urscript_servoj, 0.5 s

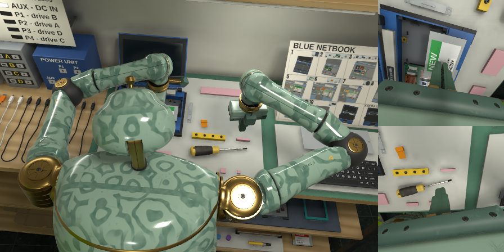R joints 121 66 -88 129 144 -119 94, 418 -270 972, 6 2 -100, 17 -98 -1, 0. L joints 100 13 -77 92 132 -129 34, 507 14 916, 0 0 -100, -100 -1 0, 3. Torso joints 206. Base. Camera -246 -124 1842, 60 3 -80, 8 -100 3
servoj([2.1091, 1.1559, -1.5365, 2.2492, 2.5046, -2.0780, 1.6412]) # right
rq_move(255) # right
servoj([1.7429, 0.2246, -1.3372, 1.6014, 2.3060, -2.2460, 0.6017]) # left
rq_move(248) # left
set_torso([0.206])
set_base([0.000, 0.000, 0.0000])

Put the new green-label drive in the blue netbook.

servoj([2.1087, 1.1569, -1.5361, 2.2494, 2.5050, -2.0774, 1.6402]) # right
servoj([1.6682, 0.1548, -1.2873, 1.3584, 2.1575, -2.2383, 0.3950]) # left
rq_move(255) # left
